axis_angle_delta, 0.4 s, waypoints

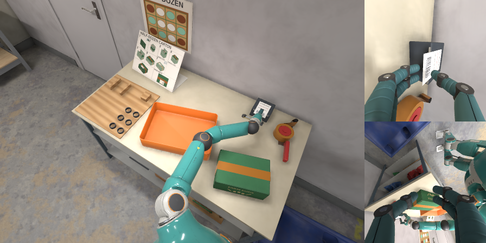R 432 -302 242, -5 55 -83, -97 16 16, 29, tips 0 -24 145, 12 23 147, -12 23 147. L 841 356 87, 81 25 -53, 50 16 85, 22, tips 0 20 145, 12 -19 147, -12 -19 147. Base. Camera 5 71 1117, 35 44 -83, 78 -63 -1

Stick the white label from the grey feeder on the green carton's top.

right position: 0.0 0.0 0.0; gripper: 2.9; thumb: 0.0 0.1 0.0; index: 0.0 0.0 0.0; middle: 0.0 0.0 0.0
left position: 1.5 0.6 -0.8; rotation: 0.53 -0.52 -0.67 0.1; gripper: 2.0; thumb: 0.0 -0.1 0.0; index: 0.0 0.1 0.0; middle: 0.0 0.1 0.0
base: 0.0 0.0 0.0
